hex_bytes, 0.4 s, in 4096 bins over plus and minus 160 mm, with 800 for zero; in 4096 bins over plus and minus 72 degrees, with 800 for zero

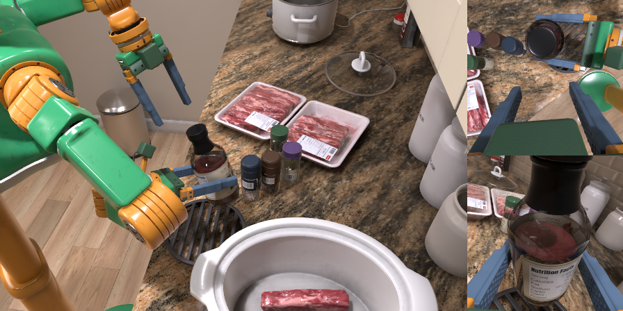R -46 577 583, 86 21 47, 51 -25 -82, 73. L -137 450 636, 32 94 -11, -69 16 -71, 62. Camera 716, -2 67 74, 100 3 0

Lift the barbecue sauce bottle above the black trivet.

7B75A582589483E79337B7FD7F5848800800800399
